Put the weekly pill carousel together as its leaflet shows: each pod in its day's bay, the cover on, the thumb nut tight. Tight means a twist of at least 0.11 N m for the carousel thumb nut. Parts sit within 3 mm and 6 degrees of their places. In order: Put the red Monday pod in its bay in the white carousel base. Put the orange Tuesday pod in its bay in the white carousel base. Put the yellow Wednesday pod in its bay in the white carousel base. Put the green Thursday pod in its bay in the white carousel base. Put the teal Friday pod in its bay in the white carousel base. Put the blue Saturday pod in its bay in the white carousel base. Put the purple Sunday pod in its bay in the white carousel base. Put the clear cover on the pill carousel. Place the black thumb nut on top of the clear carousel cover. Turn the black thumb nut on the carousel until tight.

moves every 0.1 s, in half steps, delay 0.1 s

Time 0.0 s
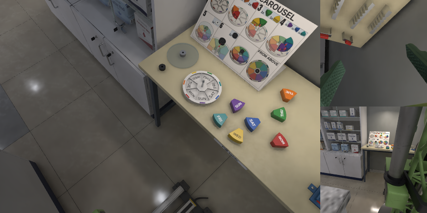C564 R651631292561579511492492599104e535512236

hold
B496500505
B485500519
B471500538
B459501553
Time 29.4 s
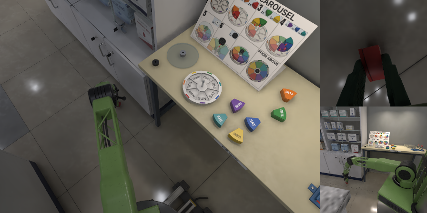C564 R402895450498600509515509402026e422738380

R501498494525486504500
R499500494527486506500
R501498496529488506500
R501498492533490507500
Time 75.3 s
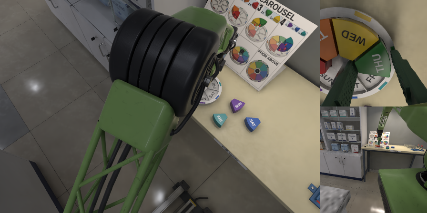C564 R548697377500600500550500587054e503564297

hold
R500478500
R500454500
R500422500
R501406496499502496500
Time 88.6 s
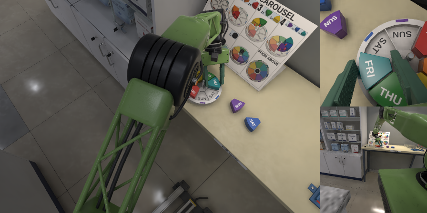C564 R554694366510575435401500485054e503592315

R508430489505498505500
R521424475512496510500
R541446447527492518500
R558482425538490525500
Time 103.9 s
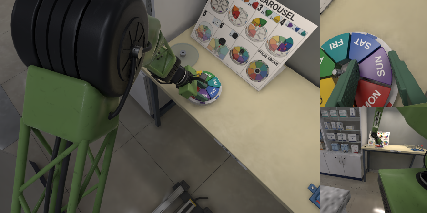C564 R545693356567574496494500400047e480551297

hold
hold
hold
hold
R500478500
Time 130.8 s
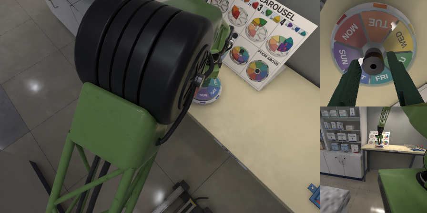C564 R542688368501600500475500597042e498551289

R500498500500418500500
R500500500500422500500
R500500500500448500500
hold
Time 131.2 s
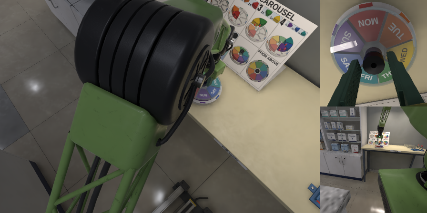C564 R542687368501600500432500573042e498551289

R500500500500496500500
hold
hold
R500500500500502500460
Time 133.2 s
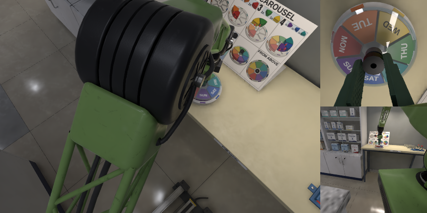C564 R542687368501600500544500590030e498552289

R500502500500584500500
R500502500502584500500
R500502502502586500500
R500502502502586500500
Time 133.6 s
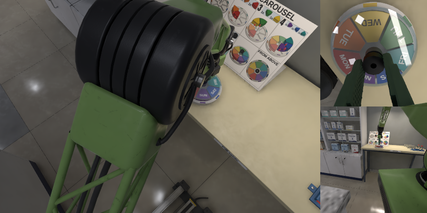C564 R542688368500600500588500547030e498552289

R500502502502584500500
R500502502502584500500
R500502502502584500500
R500502502502584500500
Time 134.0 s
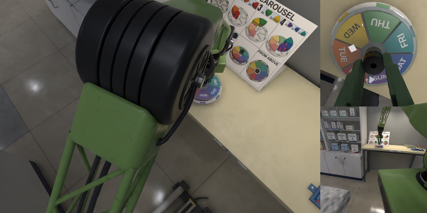C564 R542688368500600500598500479030e498552289

R500502502502584500500
R500502502502584500500
R500502502502584498500
R500502502502584498500
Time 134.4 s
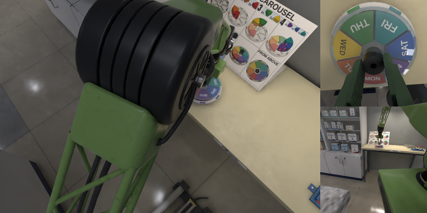C564 R542688368500600500567500426030e498552289

R500502502502584500500
R500502502500584500500
R502502502500586500500
R500502502502586500500
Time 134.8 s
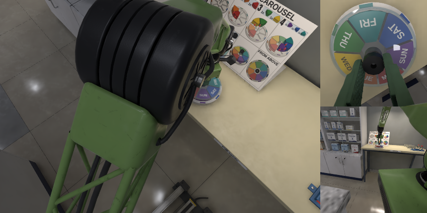C564 R541688368500600500518500402030e498552289

R500502500502584500500
R500502500500584500500
R502502500500584500500
R502502500502584498500
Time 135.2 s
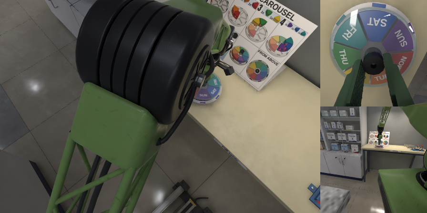C564 R541688368500600500457500410030e498552289

R500502500502584498500
R500502500500584500500
R502502500500584500500
R502502500500584498500
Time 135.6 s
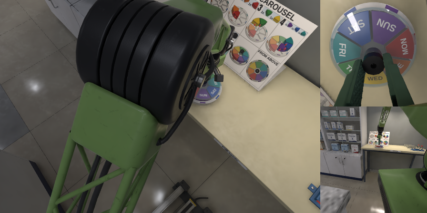C564 R542688368500600500412500452030e498552289

R500502500500584498500
R500502500500586498500
R500500500500578498500
R502500500500546498500
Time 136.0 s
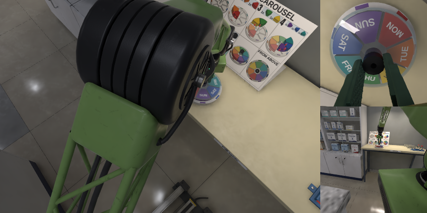C564 R542688368500600500401500512030e499552289

hold
R500500500500502498500
hold
hold
R500500500500500498515
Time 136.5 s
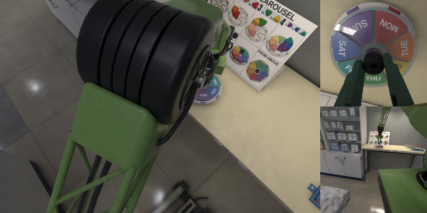C564 R542688368500600500403500525030e499552289

R500500500500500498512
hold
hold
R502500500500492500500
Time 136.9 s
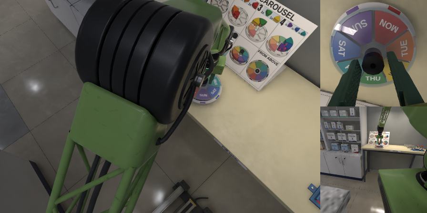C564 R541688368501600500403501525042e498552289

R502500500500462500500
R500500500500432500500
R498500500500420500500
R500500500500418500500
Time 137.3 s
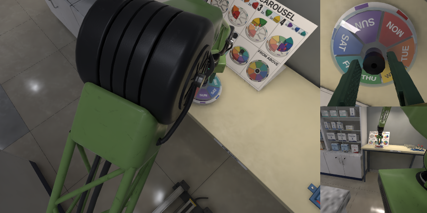C564 R542688368501600500400501492042e498552289

R500500500500418500500
R500500500500418500500
R500500500500416500500
R500500500498416500500
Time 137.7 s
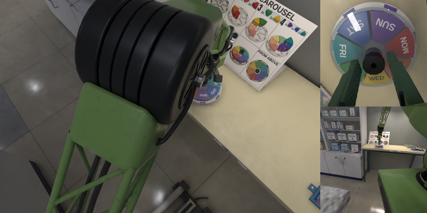C564 R542688368501600500423501436042e498551289

R500500500498418500500
R500500500500418500500
R500500500500418500500
R500500500500418500500
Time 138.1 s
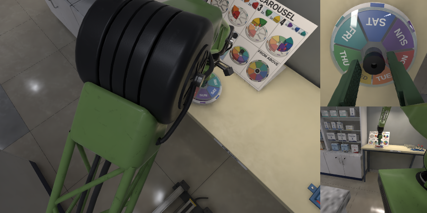C564 R542688368501600500474500403042e498552289

R500500500500418500500
R500500498500416500500
R500500500500416500500
R500500500498418500500
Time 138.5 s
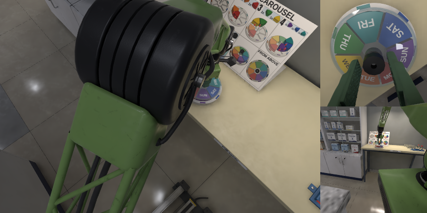C564 R542688368501600500535500406042e498551289

R500500500498418500500
R500500500500418500500
R500500500500418500500
R500500500500418500500
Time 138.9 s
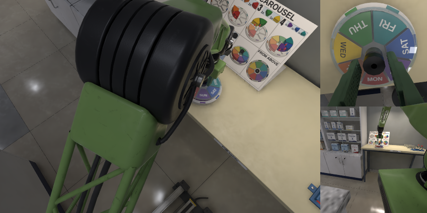C564 R542688368500600500578500437042e498552289

R500500500500416500500
R500500500500416500500
R500500500500418500500
R500500500500418500500
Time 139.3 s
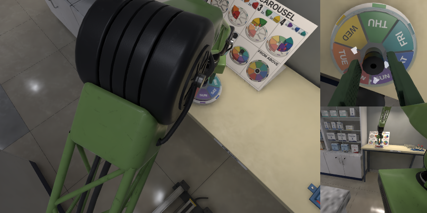C564 R542688368500600500600500494042e498551289

R500500500500418500500
R500500500500418500500
R500500500500418500500
R500500500500418500500
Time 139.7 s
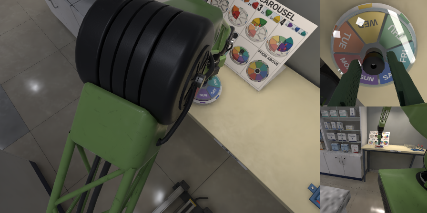C564 R542688368500600500585500552042e498552289

R500500500500416498500
R500500500500416498500
R500498500498418500500
R500500500498418500500
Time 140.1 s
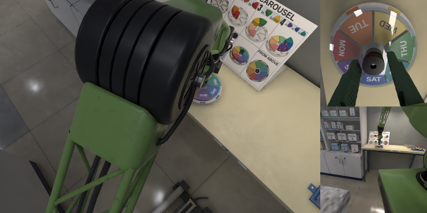C564 R542688368501600500539499592042e498551289

R500502500500418500500
R500500500500418500500
R502500500500418500500
R500500500500416500500
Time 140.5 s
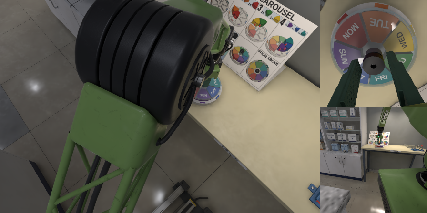C564 R542688368500600500480500598042e498552289

R500498500500418500500
R500500500500438500500
R500500500500472500500
R500500500500494500500
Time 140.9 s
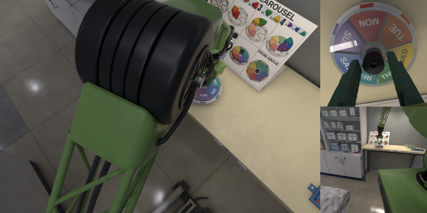C564 R542688368500600500429500571042e498552289

hold
R500500500500500500460
R500500500500500500460
R500500500500500500460
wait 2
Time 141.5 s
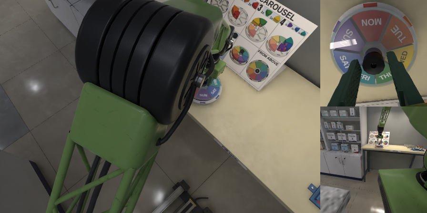C564 R542688368500600500429500570042e498552289

R500500500500500500460
hold
hold
hold
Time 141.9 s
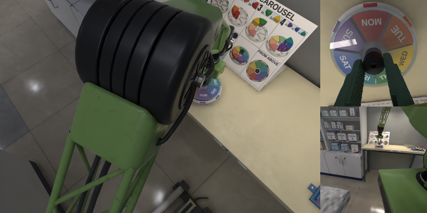C564 R542688368500600500429500570030e498552289

R500500500500522500500
R500500500500556500500
R500500500500578500500
R500500500500584500500
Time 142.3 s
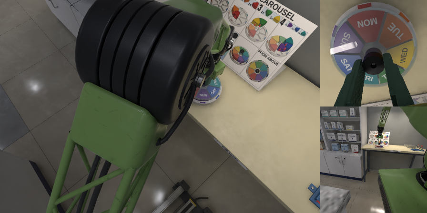C564 R542688368500600500443500582030e498552289

R500502500500584500500
R500502500502584500500
R500502500502584500500
R500502500500584500500
